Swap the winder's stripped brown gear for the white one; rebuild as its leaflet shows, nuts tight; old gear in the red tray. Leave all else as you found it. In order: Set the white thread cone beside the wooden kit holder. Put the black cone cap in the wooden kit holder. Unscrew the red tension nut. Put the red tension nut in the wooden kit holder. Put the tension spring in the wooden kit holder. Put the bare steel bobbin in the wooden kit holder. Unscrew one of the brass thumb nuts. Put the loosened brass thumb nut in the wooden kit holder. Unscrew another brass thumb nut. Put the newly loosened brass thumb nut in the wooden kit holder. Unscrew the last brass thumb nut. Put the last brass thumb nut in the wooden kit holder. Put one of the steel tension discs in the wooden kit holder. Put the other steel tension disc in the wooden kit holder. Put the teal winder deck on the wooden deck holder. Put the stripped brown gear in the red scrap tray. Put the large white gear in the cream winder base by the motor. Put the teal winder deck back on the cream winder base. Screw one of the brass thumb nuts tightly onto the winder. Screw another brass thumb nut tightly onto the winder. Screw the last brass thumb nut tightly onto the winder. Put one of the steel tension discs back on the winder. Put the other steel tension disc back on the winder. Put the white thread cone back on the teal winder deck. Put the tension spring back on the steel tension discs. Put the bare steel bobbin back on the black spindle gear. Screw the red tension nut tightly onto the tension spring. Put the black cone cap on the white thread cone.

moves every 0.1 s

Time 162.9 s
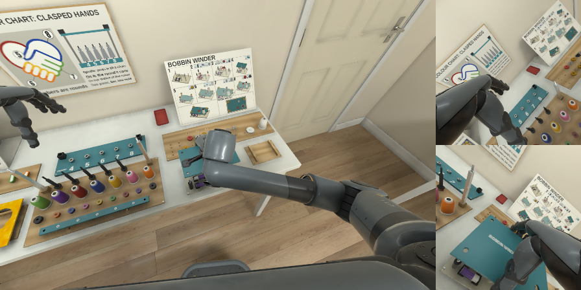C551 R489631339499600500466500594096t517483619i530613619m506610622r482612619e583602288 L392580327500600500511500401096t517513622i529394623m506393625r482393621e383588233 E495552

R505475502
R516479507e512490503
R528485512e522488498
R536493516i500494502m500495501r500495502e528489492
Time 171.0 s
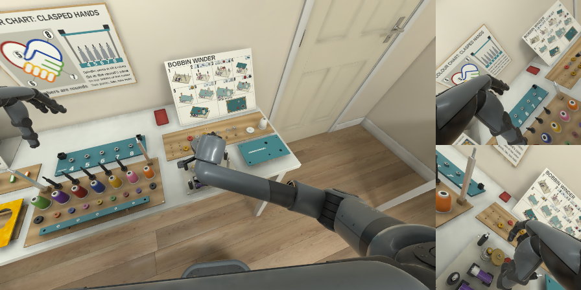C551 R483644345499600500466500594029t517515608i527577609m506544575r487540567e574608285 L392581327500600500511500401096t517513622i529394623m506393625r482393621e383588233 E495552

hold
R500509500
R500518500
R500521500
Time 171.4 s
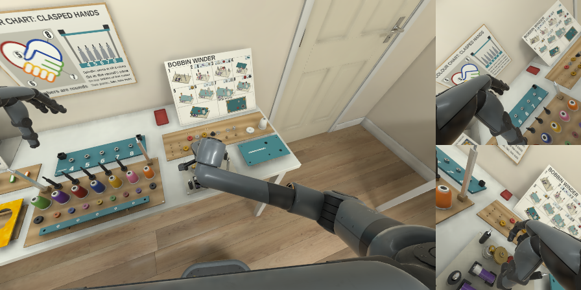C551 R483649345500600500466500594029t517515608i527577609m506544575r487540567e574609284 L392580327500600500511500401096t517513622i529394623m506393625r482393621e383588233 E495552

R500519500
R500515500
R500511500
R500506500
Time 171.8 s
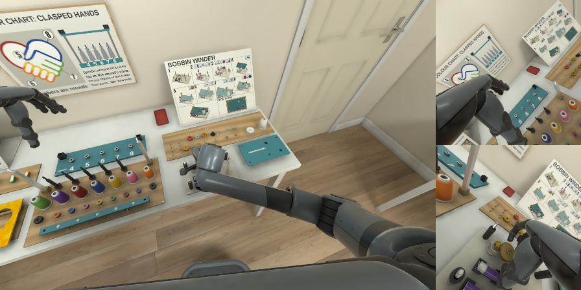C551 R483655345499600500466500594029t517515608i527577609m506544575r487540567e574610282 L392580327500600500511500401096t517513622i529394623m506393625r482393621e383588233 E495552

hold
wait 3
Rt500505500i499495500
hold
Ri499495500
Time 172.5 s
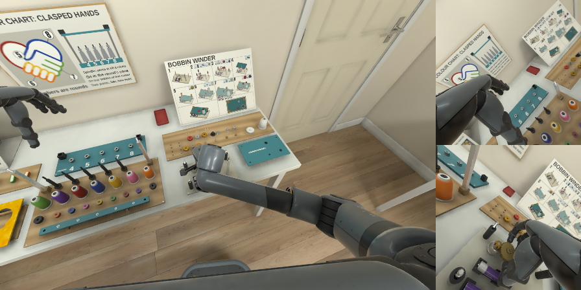C551 R483655345499600500466500594023t517519608i526573609m506544575r487540567e574610282 L392581327500600500511500401096t517513622i529394623m506393625r482393621e383588233 E495552

Rt500503500i499495500
Rt500503500i500495500
Ri500495500
Rt500499499i500499499
Rt501502499i500496498m500500498r500500498
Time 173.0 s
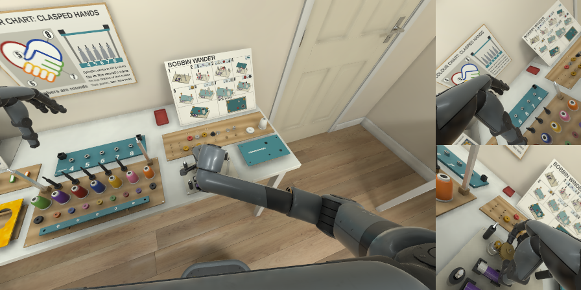C551 R483655345499600500466500594020t517520608i526569610m506544575r487540567e574610282 L392581327500600500511500401096t517513622i529394623m506393625r482393621e383588233 E495552

Rt501505498i500494497m500500497r500500497
Rm500500497
Rt500506499i499493498m500500497r500500497
Rm500500497r500500497
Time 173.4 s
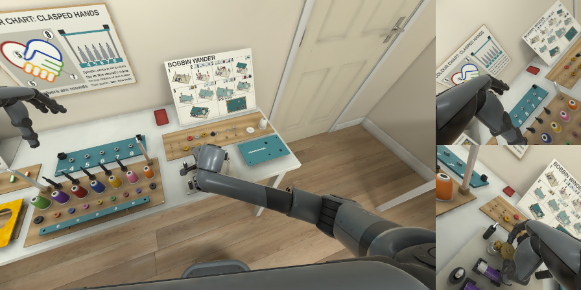C551 R483655345499600500466500594018t517522607i526569609m506544571r487540563e573610282 L392581327500600500511500401096t517513622i529394623m506393625r482393621e383588233 E495552

Rm500500497r500500497
Rm500500497r500500497
hold
R501496500i499492497m500500497r500501497
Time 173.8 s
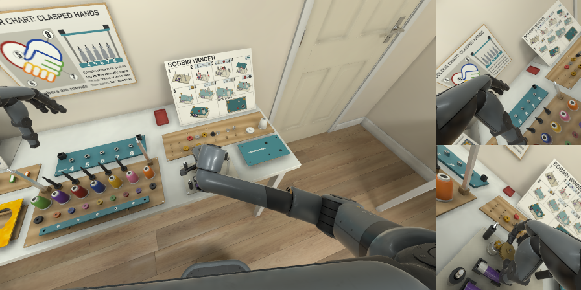C551 R483655345499600500466500594018t517522608i526569609m506544568r487540560e574610282 L392581327500600500511500401096t517513622i529394623m506393625r482393621e383588233 E495552

R501489500m500500497
R500483500t501506498m500500497e502496506
R500480500m500501498r500501499e502495507
R500474500e501495507
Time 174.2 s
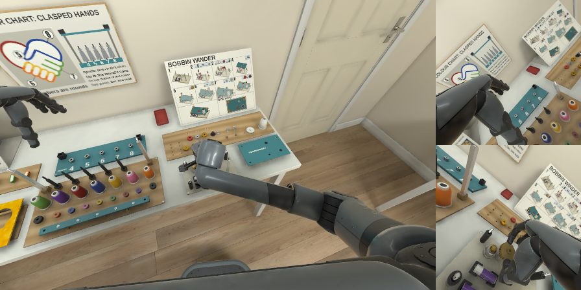C551 R483648345499600500466500594018t517522608i526569609m506544564r487541557e574609284 L392580327500600500511500401096t517513622i529394623m506393625r482393621e383588233 E495552

R500465500e500494509
R503456499e501492510
R506452498e502491510
R510452497e503490510
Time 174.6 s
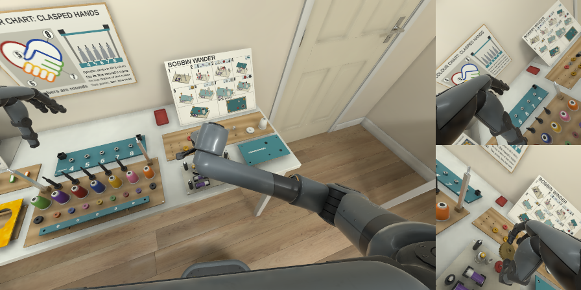C551 R484631345499600500466499594018t517522608i526569609m506545564r487542557e575606288 L392580327500600500511500401096t517513622i529394623m506393625r482393621e383588233 E495552

R513453496e505491510
R514459495e504492508
R512467496e503493507
R507479498
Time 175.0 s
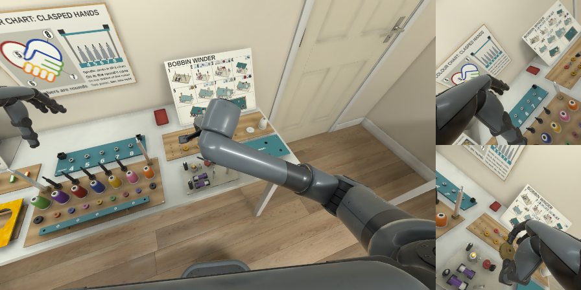C551 R490613343499600500466499594018t517522608i526569609m506545564r487542557e577602291 L392580327500600500511500401096t517513622i529394623m506393625r482393621e383588233 E495552

R503491499
hold
hold
hold
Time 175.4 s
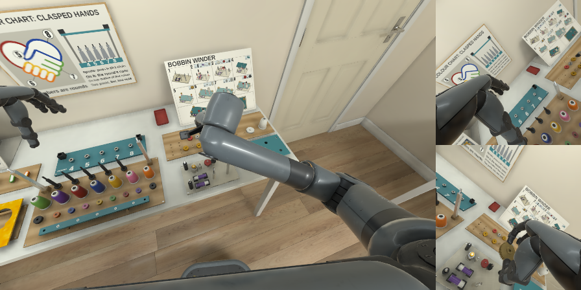C551 R491610342499600500466500594018t517522608i526569609m506545564r487542557e577602292 L392580327500600500511500401096t517513622i529394623m506393625r482393621e383588233 E495552

B500500503
B500500510
B500500521
R499500500 L499500499 B500500533
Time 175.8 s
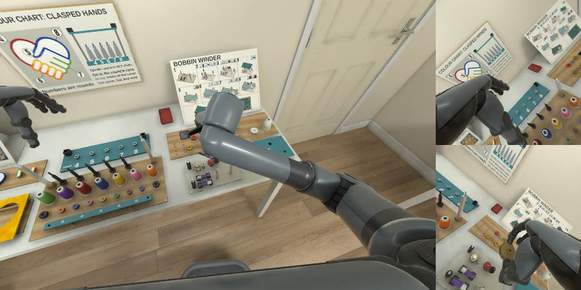C551 R490610342499600500466500594018t517522608i526569609m506545564r487542557e576602292 L391580327500600499511499401096t517513622i529394623m506393625r482393621e383588233 E495552

R498500500 B500500543
B500500552
R499499499 L499500499 B500500559
B500500565
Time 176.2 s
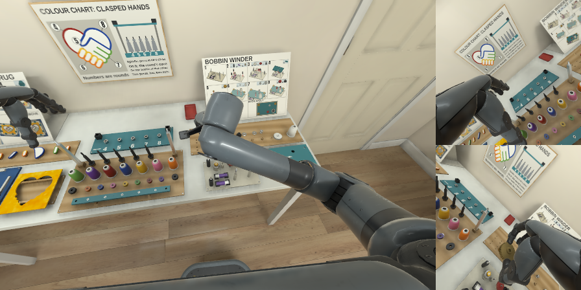C551 R490610342499600500466500594018t517522608i526569609m506545564r487542557e578602290 L391580327500600499511500401096t517513622i529394623m506393625r482393621e383588236 E495552

B500500571
R499500500 L499500499 B500500575
B500500578
B500500579
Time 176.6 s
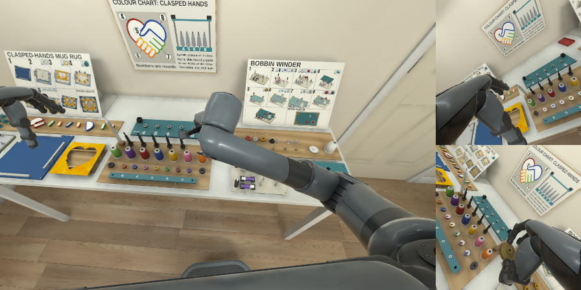C551 R490610343499600500466500594018t517522608i526569609m506545564r487542557e579602290 L391580327500600500511500401096t517513622i529394623m506393625r482393621e384588236 E495552

B500500578
B500500576
B500500572
B500500567
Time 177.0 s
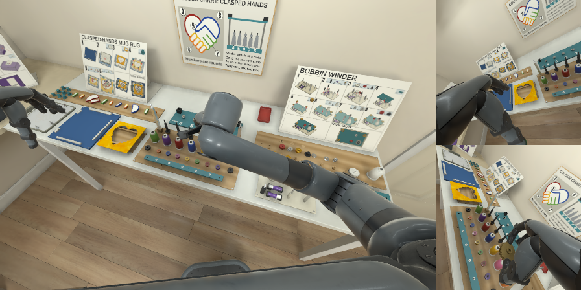C551 R490610343499600500466500594018t517522608i526569609m506545564r487542557e578602290 L391580327500600500511500401096t517513622i529394623m506393625r482393621e384588236 E495552

B500500560
B500500552
B500500542
R502500500 L502499500 B500500532
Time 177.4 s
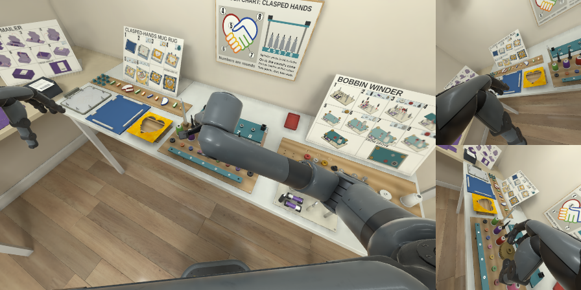C551 R490610343500600500466500594018t517522608i526569609m506545564r487542557e577602291 L391580327500600500511500401096t517513622i529394623m506393625r482393621e384588234 E495552

L502499501 B500500522
B500500512
R502500500 L502500501
hold
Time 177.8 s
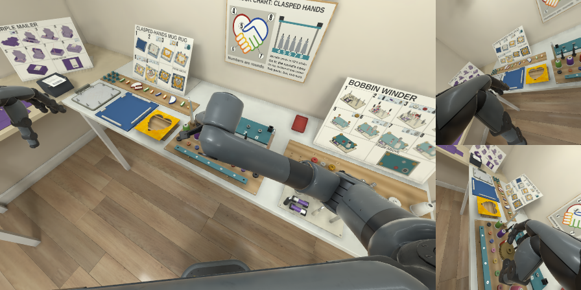C551 R491610343500600500466500594018t517522608i526569609m506545564r487542557e577602292 L392580327500600500511500401096t517513622i529394623m506393625r482393621e383588233 E495552

hold
hold
L499500500
hold
hold
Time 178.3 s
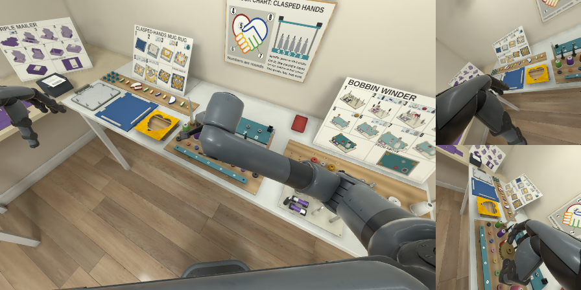C551 R491610343499600500466500594018t517522608i526569609m506545564r487542557e577602292 L392580327500600500511500401096t517513622i529394623m506393625r482393621e383588233 E495552

hold
R512499507500502500500
R525499515500505500500
R535500521500508500500
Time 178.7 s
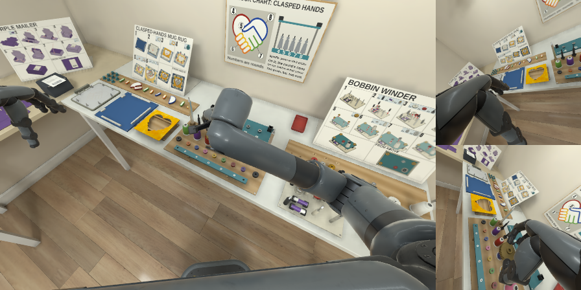C551 R498610347499600500471500596018t517522608i526569609m506545564r487542557e580601291 L392580327500600500511500401096t517513622i529394623m506393625r482393621e383588233 E495552

R542500524500509500500
R545500527500509500500
R546500528500510500500
R546500527500510500500
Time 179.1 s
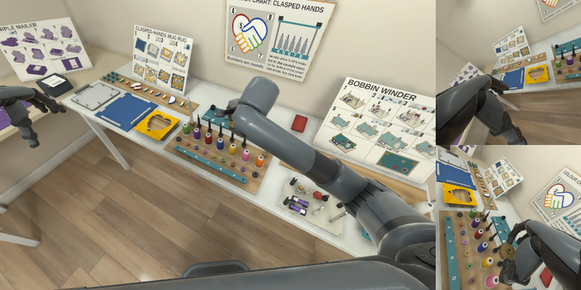C551 R517610359499600500485500599018t517522608i526569609m506545564r487542557e588600287 L392580327500600500511500401096t517513622i529394623m506393625r482393621e383588233 E495552

R545500527500510500500
R545500527500510499500e515491497
R545501527500510499500
R545500527501509500500
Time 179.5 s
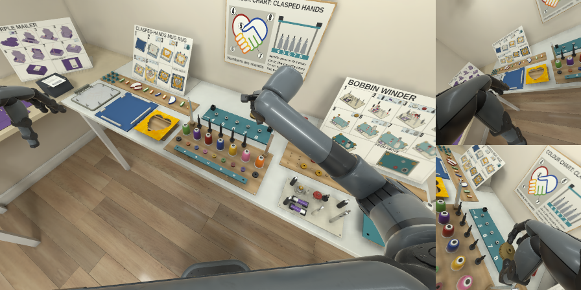C551 R537611372499600499500501600018t517522608i526569609m506545564r487542557e595597286 L392580327500600500511500401096t517513622i529394623m506393625r482393621e383588233 E495552

R545500527501509500500
R546499527501510499500
R545500527500510499500
R545500527500510500500
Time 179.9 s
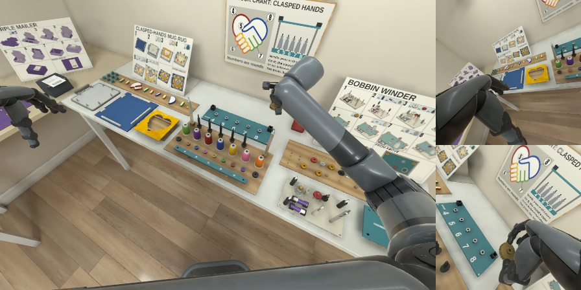C551 R557611384500600499514501599018t517522608i526569609m506545564r487542557e598594286 L392580327500600500511500401096t517513622i529394623m506393625r482393621e383588233 E495552

R545500527501510500500
R545500527501510500500
R546500527500510499500t502505499r500501499e502487510
R546499527501509499500e501485512
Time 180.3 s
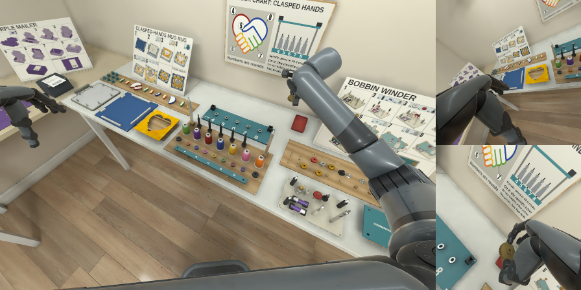C551 R574611395499600499527501596018t517522608i526569609m506545564r486542557e598589290 L392580327500600500511500401096t517513622i529394623m506393625r482393621e383588233 E495552

R545499527501509500500e498486513
R545500527501510500500
R544502527501510499500
R539512524501509499500
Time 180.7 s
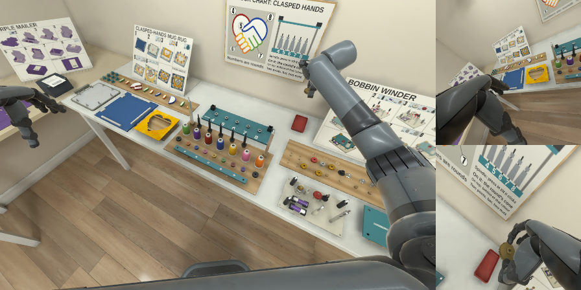C551 R596612409499600500543501591018t518522608i526569609m506545564r486543556e596582297 L392580327500600500511500401096t517513622i529394623m506393625r482393621e383588233 E495552

R531524519501507499500
R518538511
R506548504501501499500
R500553500
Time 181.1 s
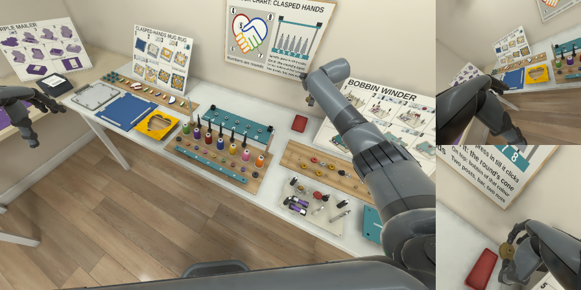C551 R603629413499600500547501588018t518522608i526569609m506545564r486543556e590582300 L392580327500600500511500401096t517513622i529394623m506393625r482393621e383588233 E495552

R498551499
R498543500
R498533500
R499517500
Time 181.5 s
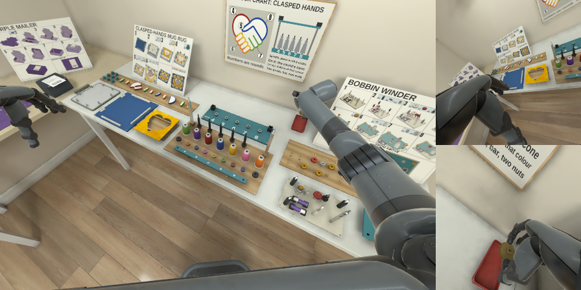C551 R603646413500600500547500588018t518522608i526569609m506545564r486543556e584586301 L392580327500600500511500401096t517513622i529394623m506393625r482393621e383588233 E495552

R499505499500500500500
hold
hold
hold
hold
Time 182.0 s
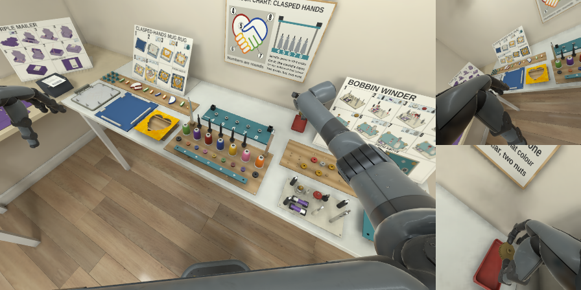C551 R603646413500600500547500588018t518522608i526569609m506545564r486543556e584587301 L392580327500600500511500401096t517513622i529394623m506393625r482393621e383588233 E495552

R501513498500499500500
R502525496
R501529496500499500500
R500527499
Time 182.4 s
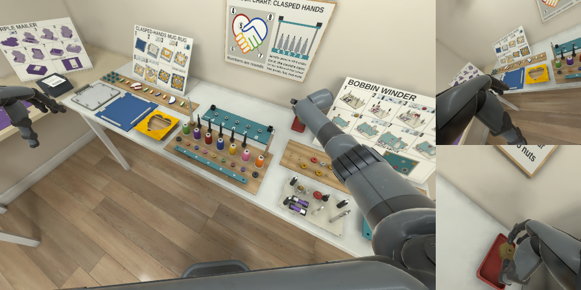C551 R603655411499600500546500589018t518522608i526569609m506545564r486543556e581588302 L392580327500600500511500401096t517513622i529394623m506393625r482393621e383588233 E495552

R500521500
R499512500
R500505499
R500502499
